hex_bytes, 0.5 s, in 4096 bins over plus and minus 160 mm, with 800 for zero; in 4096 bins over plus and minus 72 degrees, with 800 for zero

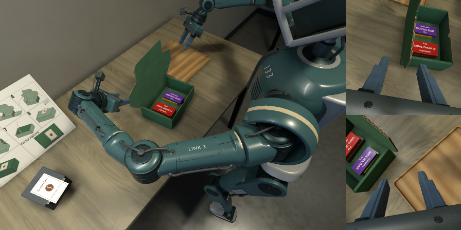R 39 659 899, -49 83 -26, -37 7 93, 46. L -215 644 540, 37 68 63, 85 1 -52, 45. Base. Camera 863, -2 81 58, 100 2 0

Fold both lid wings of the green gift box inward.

8E48EC81A9998DE594961800800800800800800978800800800
